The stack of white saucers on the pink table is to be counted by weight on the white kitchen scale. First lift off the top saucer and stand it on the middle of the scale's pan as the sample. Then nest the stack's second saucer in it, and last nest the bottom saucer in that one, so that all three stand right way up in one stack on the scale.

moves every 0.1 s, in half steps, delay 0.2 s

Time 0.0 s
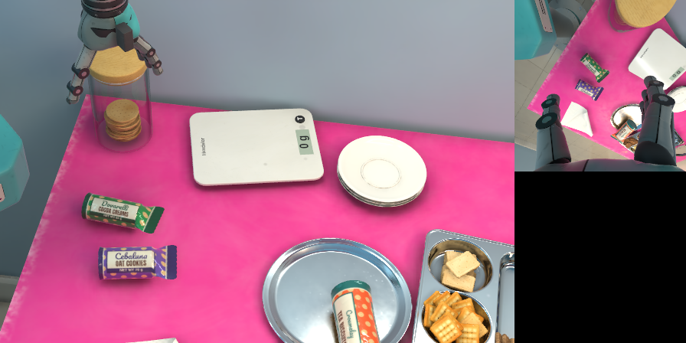C549 R458706473501600500578499563106t500436622i519562623m500562623r481562623

hold
R512506500500500498500t500503500i500496500m500496500r500496500
R528516502503500496500t500507500i500493500m500493500r500493500
R553528503505500495500t500510500i500490500m500490500r500490500
R573538505506500493500t500511499i500490499m500490499r500490499
R585546505508500491500t500509499i500490499m500490499r500490499
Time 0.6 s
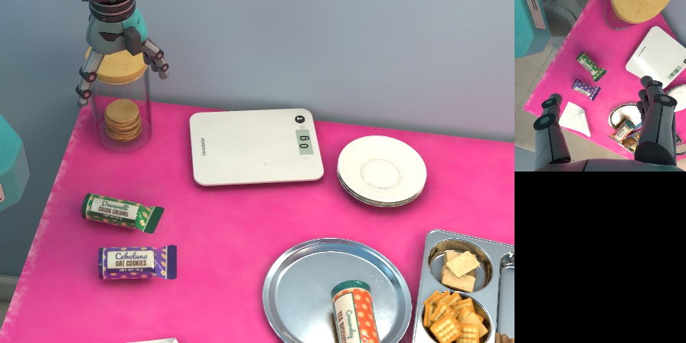C549 R462708473502600501578497563101t500441622i519557624m500557624r481557624

R591550506508500489500t500508500i500490500m500490500r500490500
R591550506508500489500t500506500i500489500m500489500r500489500
R591548506508500489500t500506500i500488500m500488500r500488500
R591548505508500489500t500507500i500488500m500488500r500488500
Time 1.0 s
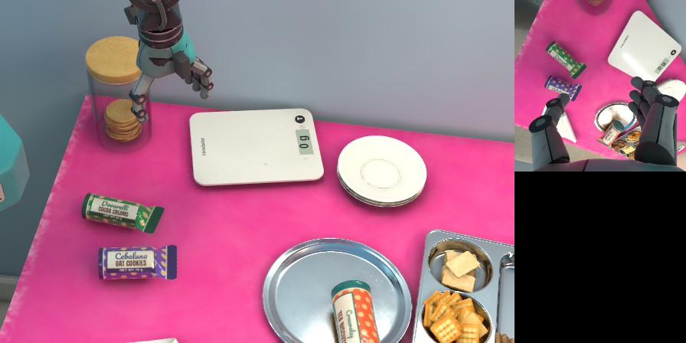C549 R481718474508599506577489562078t500451622i519544623m500544623r481544623

R591550505508500489500t500508499i500488500m500488500r500488500
R593550507509500488500t500509499i500495500m500495500r500495500
R593550507509500488500t500510500i500495500m500495500r500495500
R593550507508500489500t500510500i500497500m500497500r500497500
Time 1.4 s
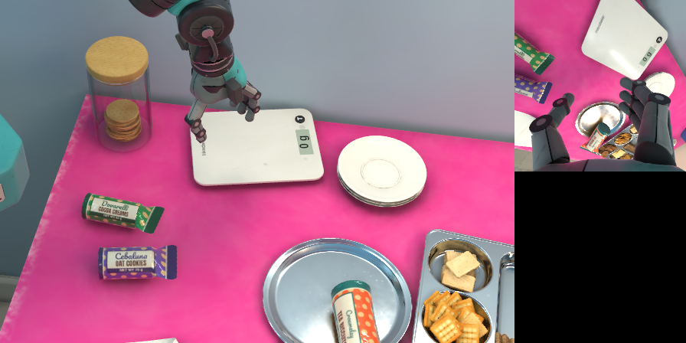C549 R500728476515598512576481561058t500458622i519531623m500531623r481531623

R591550505508500489500t500510500i500497500m500497500r500497500
R591550506508500489500t500504500i500497500m500497500r500497500
R591548506508500489500t500514497i500491498m500491498r500491498
R591550506508500489500t500502500i500499500m500499500r500499500
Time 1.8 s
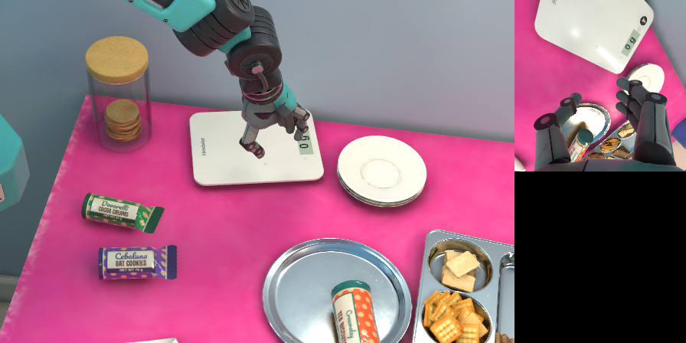C549 R520739477522596518575471560044t500468622i519528623m500528623r481528623

R589550504508502489500t500506499i500498500m500498500r500498500
R587552506508500489500t500498501i500504501m500504501r500504501
R583556505506500491500
R565550503
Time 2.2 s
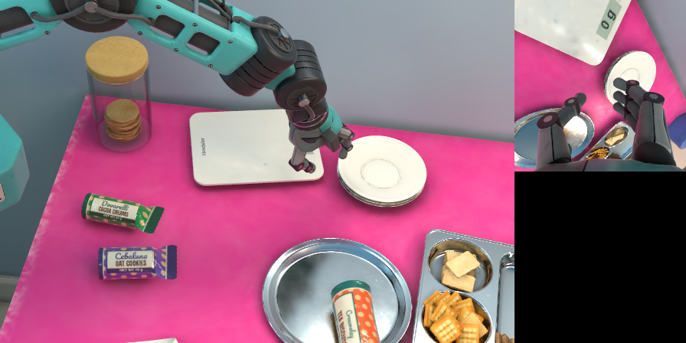C549 R539749478529593523573463558035t500474621i519524623m500524623r481524623

R548542504
R528526502
hold
hold
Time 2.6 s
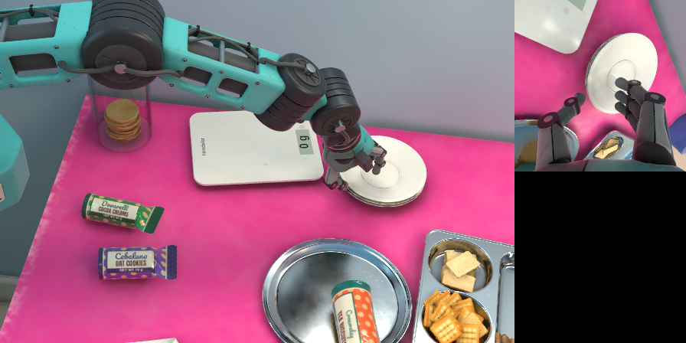C549 R552759479531592525572460557039t500473622i519526623m500526623r481526623

hold
hold
R500502500
R496506499
R492508498
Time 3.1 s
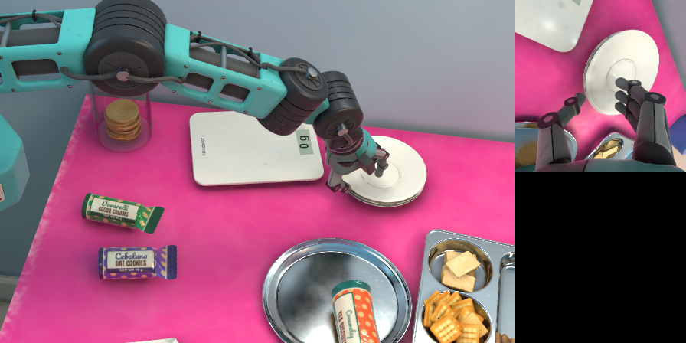C549 R552760479531592525571460557039t500473622i519526623m500526623r481526623

R492508498
R496510499
R500512500
R500512500
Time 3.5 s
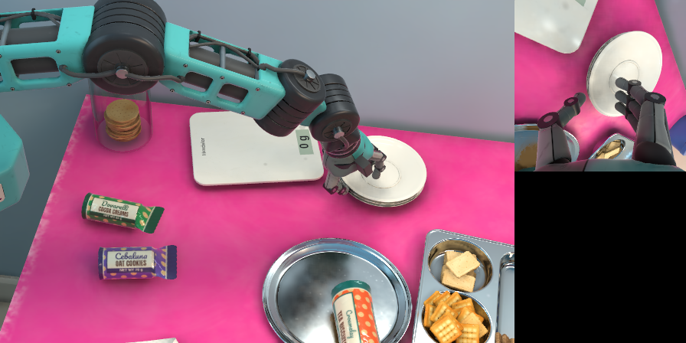C549 R551761479531591525571460557039t500473622i519526623m500526623r481526623

R500512500
R500512500
R500510500
R500510500
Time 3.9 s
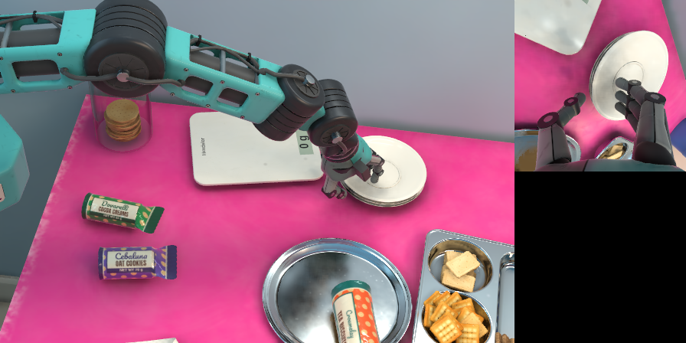C549 R551764479531592525571460557039t500473622i519526623m500526623r481526623

R500510500
R500510500
R500510500
R500510500
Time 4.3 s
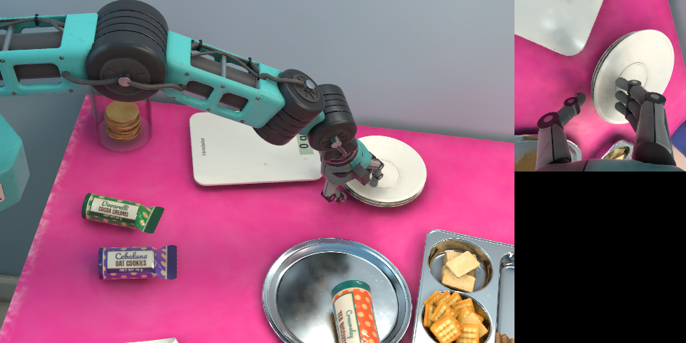C549 R551766479531592525571460557039t500473622i519526623m500526623r481526623

R500508500
R500508500
R500500500
Rt500499500
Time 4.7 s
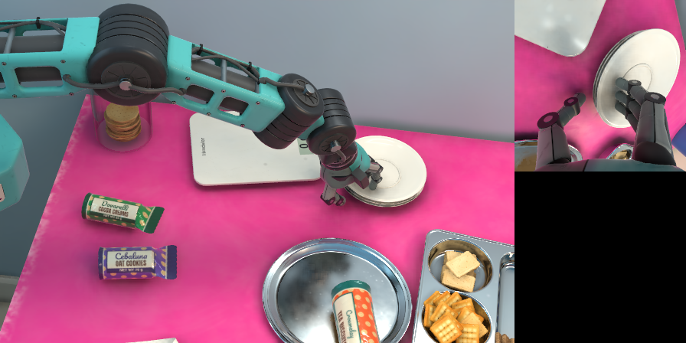C549 R551768479531592525571460557039t500473622i519526623m500526623r481527623

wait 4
Ri500499500m500499500r500499500
Rt500504500i500496500m500496500r500496500
Rt500505500i500495500m500495500r500495500
Ri500498500m500495500r500498500
Rt500505500i500501500m500495500r500501500
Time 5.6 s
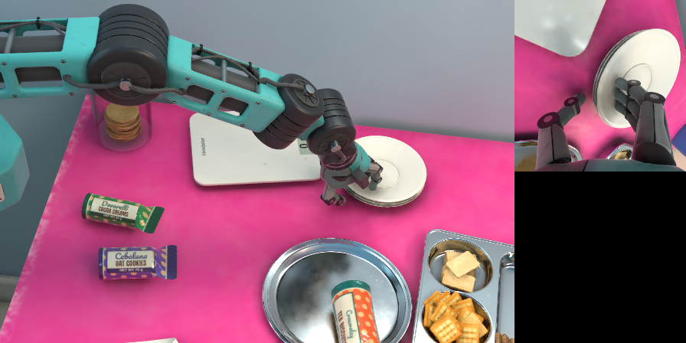C549 R551768479531591525571460557036t500474622i519525623m500525623r481526623

Rt500505500i500501500m500495500r500501500
Rt500505500m500499500
Rt500505500
Rt500505500
Rt500505500
Rt500505500
Rt500505500
